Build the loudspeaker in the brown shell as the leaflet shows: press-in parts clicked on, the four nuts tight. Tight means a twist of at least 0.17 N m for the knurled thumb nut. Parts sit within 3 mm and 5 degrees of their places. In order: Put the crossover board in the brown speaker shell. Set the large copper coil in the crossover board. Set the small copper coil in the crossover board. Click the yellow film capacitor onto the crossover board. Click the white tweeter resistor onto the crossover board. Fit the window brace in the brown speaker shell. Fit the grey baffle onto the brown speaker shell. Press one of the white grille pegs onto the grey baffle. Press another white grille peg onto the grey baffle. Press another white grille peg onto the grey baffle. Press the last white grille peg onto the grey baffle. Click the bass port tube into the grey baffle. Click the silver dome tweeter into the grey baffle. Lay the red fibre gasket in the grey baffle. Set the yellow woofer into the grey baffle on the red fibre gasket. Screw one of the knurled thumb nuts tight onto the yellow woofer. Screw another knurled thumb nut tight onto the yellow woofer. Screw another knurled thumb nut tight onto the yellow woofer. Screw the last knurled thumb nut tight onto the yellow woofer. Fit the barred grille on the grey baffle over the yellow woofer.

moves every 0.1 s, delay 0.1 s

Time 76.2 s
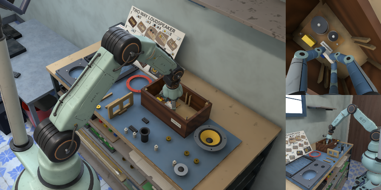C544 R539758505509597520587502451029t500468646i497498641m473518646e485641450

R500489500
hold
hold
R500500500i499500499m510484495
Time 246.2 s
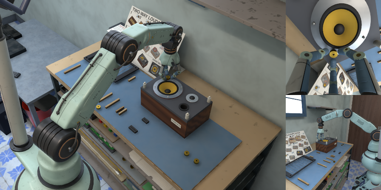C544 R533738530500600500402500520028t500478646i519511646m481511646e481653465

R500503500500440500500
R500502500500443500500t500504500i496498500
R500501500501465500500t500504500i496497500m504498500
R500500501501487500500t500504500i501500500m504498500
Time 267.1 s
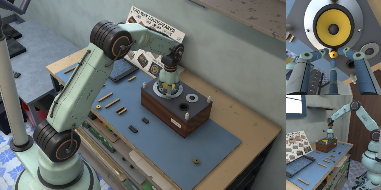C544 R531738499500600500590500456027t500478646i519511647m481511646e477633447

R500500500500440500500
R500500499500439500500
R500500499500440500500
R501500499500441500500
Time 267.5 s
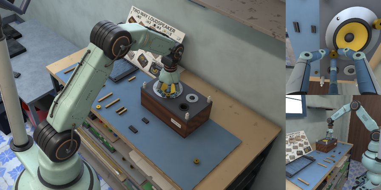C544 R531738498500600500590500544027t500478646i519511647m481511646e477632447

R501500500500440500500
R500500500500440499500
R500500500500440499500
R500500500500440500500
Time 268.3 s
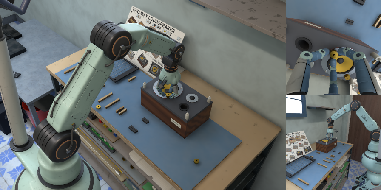C544 R532738498500600501438500578027t500478646i519511647m481511646e477632447

R500502501500440499500
R500501501500441500500t500504500i496498500m504498500
R500502500500440500500
R500502500500444500500t500504500i496498500m504497500
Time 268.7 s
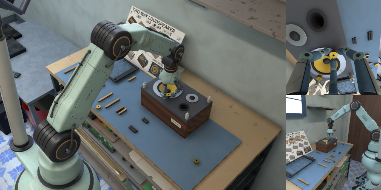C544 R532739498500600500400500500026t500479646i518510647m482511646e478633447

R500501500500465500500t500504500i500499500m504497500
R500500501500486500500t500499500i499499499m501499499
Rt500504498i494496497m506498497
Rt500507496i489493494m510496494
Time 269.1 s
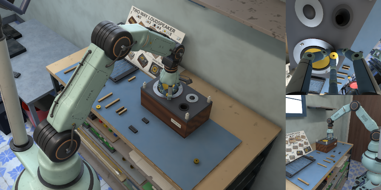C544 R532739499500600500414500448020t500482647i516509647m485508647e478633447

Rt500505497i492495496m507496496
Rt500505498i491495496m508496496
R501499499500514500500t500506498i490495495m509495496
R501499499500538500500
R500500499500554500500m510495495
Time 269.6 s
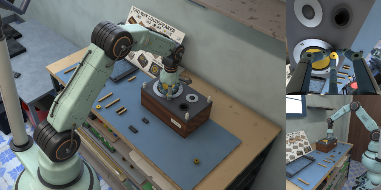C544 R532739499500600500411500455017t500483646i515508646m485508646e478633447

R500500499500559500500t500507497i488494494m511494494
R500499499500560500500t500508496i487493493m513493493
R500499499500560500500t500509496
R499500499500560500500
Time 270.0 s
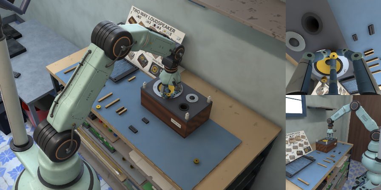C544 R532739498500600501407500537017t500484646i515508646m486508646e478633447

R499500500500560500500t500508496i486493493
R499499500500560501500
R499499500500560501500
R499500500500560500500
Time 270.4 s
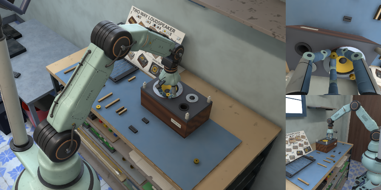C544 R532739498500600500471500596017t500484646i514508646m486508646e478633447

R499499500500560500500
R499499500500560501500
R499500501500561501500
R499500501500561500500
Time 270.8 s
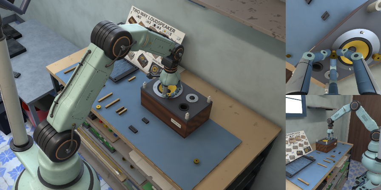C544 R531740498500600500556500583017t500484646i514508646m485508646e478633447

R499499501500561500500
R499499501500560500500
R500500501500561500500
R500499501500560500500
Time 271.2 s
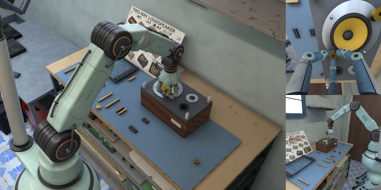C544 R531740498500600500600500506017t500484646i514508646m485508646e477633447

R500499501501560500500
R500500501501560500500
R501499501500560500500
R501499501500560500500
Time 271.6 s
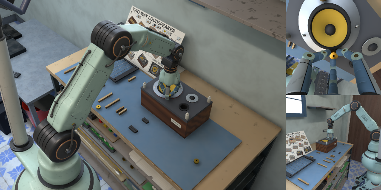C544 R531740499500600501568500426017t500484645i514508646m485508646e478633447

R501500501500560500500
R501500500500560500500
R501499500500560500500
R501499500500546500500t500504498i493497497m507496497
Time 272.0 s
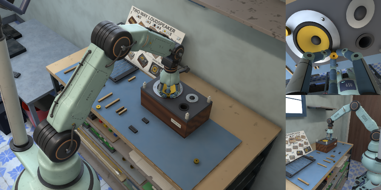C544 R532740499500600500484500401017t500484645i514508646m485508646e478633447

R500500500500523500500t500501500i499500500m501500500
Rt500498500i502501500m498501500
Rt500497500i503502500m497501500
R500500500
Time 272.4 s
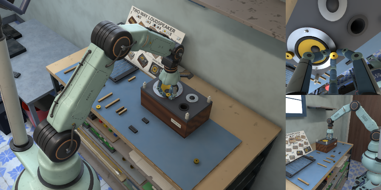C544 R532740499500600500445501417020t500483646i516509647m484509647e478633447

hold
Rt500499500m499501500
Rt500498501i501500500m499502500
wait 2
R500497500500475500500t500499500
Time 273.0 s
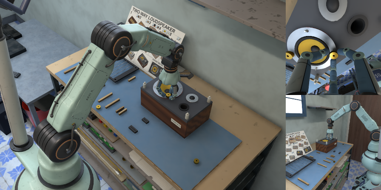C544 R532740499500600500445500417026t500479646i518511647m482511646e478633447

R500495500500450500500
R500496500500441500500
R500499500500440500500
R499500500500440500500
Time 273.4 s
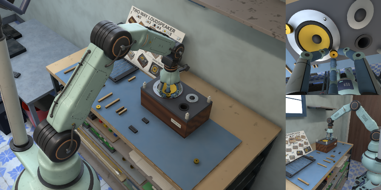C544 R532738499500600500511500401027t500478646i519511647m481511646e477633447

R499500500500440500500
R499500500500439500500
R500500500500439500500
R500500500500440500500
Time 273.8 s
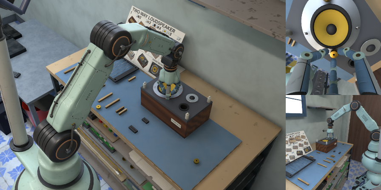C544 R531738499500600500585500447027t500478646i519511647m481511646e477633447

R500500499500441500500
R500500499500441500500
R500500499500440500500
R500500500500440500500
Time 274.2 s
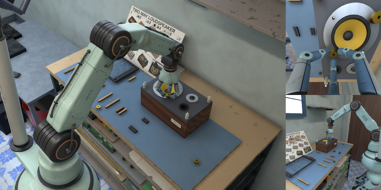C544 R531738498500600500594500533027t500478646i519511647m481511646e477632447

R500500500500440500500
R500500500500440500500
R501500499500440500500
R501500499500440500500
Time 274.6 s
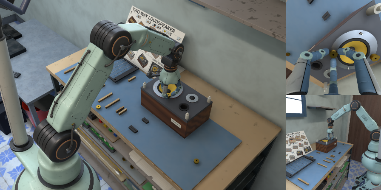C544 R531738498500600500533500594027t500478646i519511647m481511646e477632447

R501500500500439500500
R500500501500440499500
R500500500500441499500
R500500500500440500500
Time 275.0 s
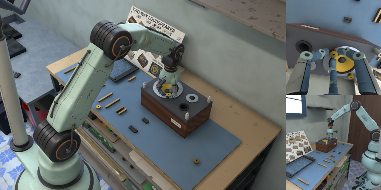C544 R532738498500600500447500585027t500478646i519511647m481511646e477632447

R501502500500440500500
R501503501500440500500
R500503501500439500500t500505500i496498500m504498500
R500502501500439499500
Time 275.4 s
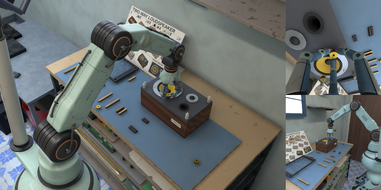C544 R532739498500600500403500523027t500478646i519511647m481511646e478633447

R500501500500444499500t500505500i496498500m504497500
R500501500500464500500t500505500i495497500m504497500
Rt500505500i500499500m500501500
Rt500503499i496497498m505499498
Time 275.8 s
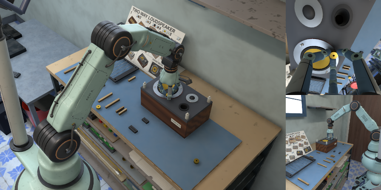C544 R532739499500600500414500449019t500484647i515510648m484508647e478633447

Rt500506496i490493494m511496494
R500501500500504500500t500510494i485490491m516492491
R500500500500525500500m515493492
R500500499500547500500
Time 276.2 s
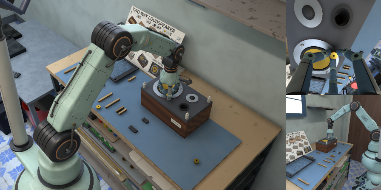C544 R532740499500600500411500455017t500485646i514509646m485508646e478633447

R500500499500558500500i486492492m513493493
R500499499500561500500
R499499499500560500500
R499500499500560500500
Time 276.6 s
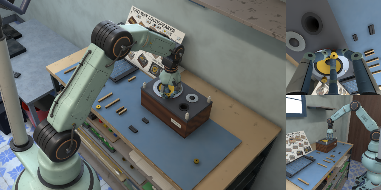C544 R532740498500600500407500537016t500485646i515508646m485508646e478633447

R499500499500560501500
R499499500500561501500
R499499500500560500500
R499500500500560500500
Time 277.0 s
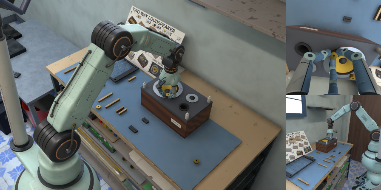C544 R532740498500600500471500596016t500485646i515508646m485508646e478633447

R499500500500560500500
R499499500500560500500
R499499501500561500500
R499500501501560500500
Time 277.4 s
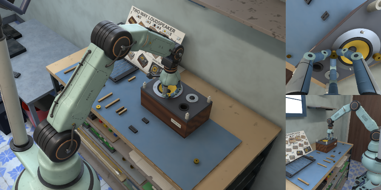C544 R532740498500600500557500582016t500485646i515508646m485508646e478633447

R499500501501560500500i485493492
R499499501500560501500
R500499501500561501500
R500500501500561500500
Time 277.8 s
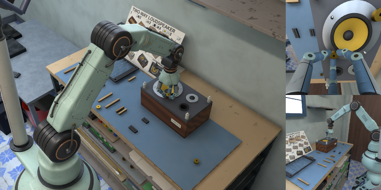C544 R531740498500600500600500507016t500485646i514509646m485508646e478633447

R500500501500560500500m514494494
R500500501500561500500
R501499501500561500500
R501499501500560500500
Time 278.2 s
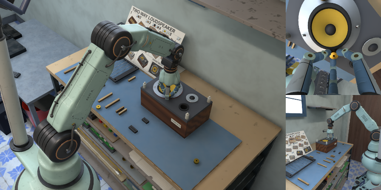C544 R531740499500600500568500426016t500485646i514509646m485508646e478633447

R501500501500560500500
R501500500500560500500
R501500500500561500500
R501500500500556500500t500507497i489494495m510495495
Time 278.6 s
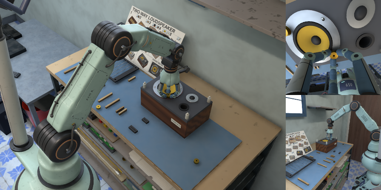C544 R532740499500600500485500401016t500485646i514509646m485508646e478633447

R501500500500535500500t500502499i496498499m504498499
R500500500500513500500t500499500i501501500m499501500
R500500500t500497500i502502500m497502500
Rt500496500i503502500m496502500
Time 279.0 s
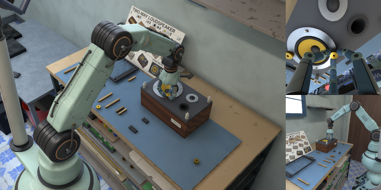C544 R532740499500600500445500416019t500484646i516509647m485509647e478633447

R500500500500500500500
Rt500497500i501501500
Ri501500499
Rt500498500
Ri501500500
hold
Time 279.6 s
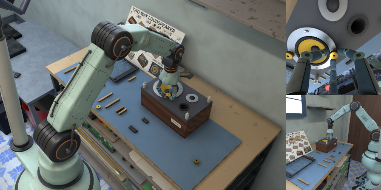C544 R532740499500600500445500417028t500478646i519511646m481511647e478633447

hold
R500497500500475500500
R500495500500450500500
R500496500500440499500
R499498500500440499500
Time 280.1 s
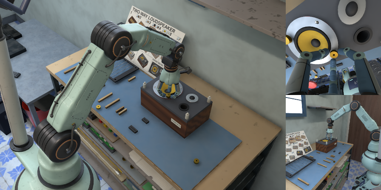C544 R532738499500600500489500401028t500478646i519511647m481511647e478633447

R499499500500440500500
R500500500500440500500
R500500500500440500500
R499500499500440500500
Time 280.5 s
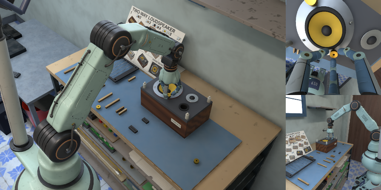C544 R531738499500600500571500430028t500478646i519511647m481511647e477633447

R499500499500440500500
R500500500500440500500
R500500500500440500500
R500500499500440500500
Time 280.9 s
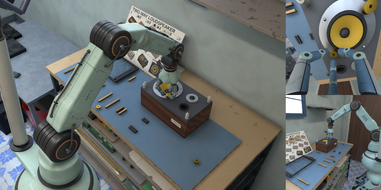C544 R531738499500600500599500511028t500478646i519511647m481511647e477632447

R500500499500440500500
R501500499500440500500
R501501500500439500500
R500500500500439499500
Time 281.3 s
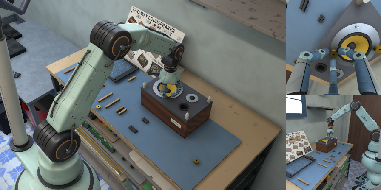C544 R531738498500600501554500584028t500478646i519511647m481511647e477632447

R500500500500440499500
R500500500500440500500
R501500500500439500500
R501500500500440500500
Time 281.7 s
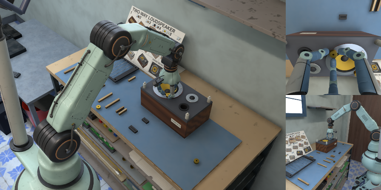C544 R531738498500600501468499595028t500478646i519511647m481511647e477632447

R501501500500439499500
R500502501500440499500
R500502501500440500500
R500503500500440500500t500504501i496497500m505497500
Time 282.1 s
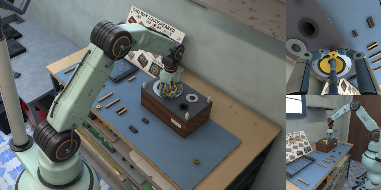C544 R532739498500600501406500533028t500478646i519511647m481511647e477633447

R501503500500440499500
R500502501500444499500t500505500i495497500m505497500
R500501501500465500500t500506500i495497500m502500500
R500500500500487500500t500506499i499499499m501501499
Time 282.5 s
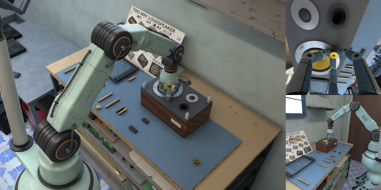C544 R532740499500600500412500453020t500483647i516510647m484508648e478633447

Rt500502499i496497498m505498498
Rt500505497i491493495m511494495
Rt500509495i486491492m516491492
Rt500507496i489493494m512493494
R501500500500514500500
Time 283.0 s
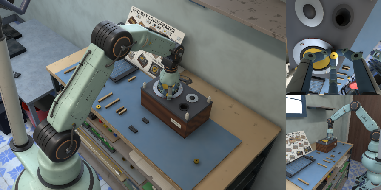C544 R532740499500600500414500448017t500484647i515509647m485508647e478633447

R501500500500538500500
R500500500500554500500t500508496i488494494
R500500499500559500500t500509496i487493493m512492493
R500500499500561500500t500510495i485492492m514491492
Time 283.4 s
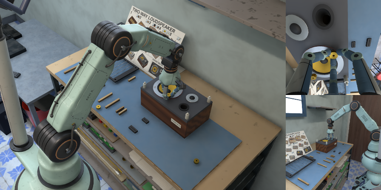C544 R532740498500600500400500504017t500484646i515509647m486508647e478633447

R500500499500561501500m514490492
R500499499500559501500
R500499499500560500500
R499500500500560500500
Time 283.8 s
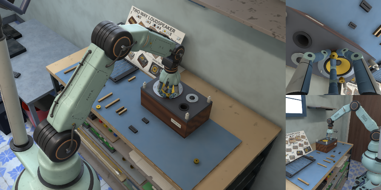C544 R532740498500600500432500574017t500484646i515509647m485508647e478633447

R499500500500561500500
R499500500500561501500
R499499500500560501500
R499499500500560500500
